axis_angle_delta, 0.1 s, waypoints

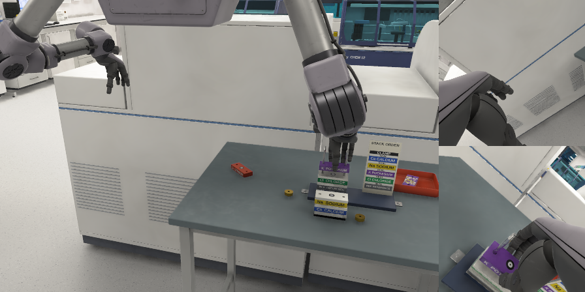R 316 -384 112, 0 -2 -100, 100 7 0, 30, tips 15 24 124, 22 69 126, 5 68 126, -13 67 122, -31 62 109. L 397 395 290, 0 0 -100, -100 0 0, 96, tips 15 12 123, 26 -105 124, 5 -106 125, -16 -106 122, -40 -102 103. Base. Camera -837 -344 628, 89 26 -38, 27 -96 -1

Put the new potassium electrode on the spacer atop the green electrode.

right position: 0.0 0.0 -1.8; rotation: -0.31 -0.10 -0.94 0.5; gripper: 1.5; thumb: 0.3 3.9 -1.6; index: -0.2 -2.2 -0.8; middle: 0.0 -1.4 -0.5; ring: 0.1 -0.8 -0.3; little: 0.0 0.0 0.0
left position: 0.0 0.0 0.0
base: 0.0 -0.1 0.0
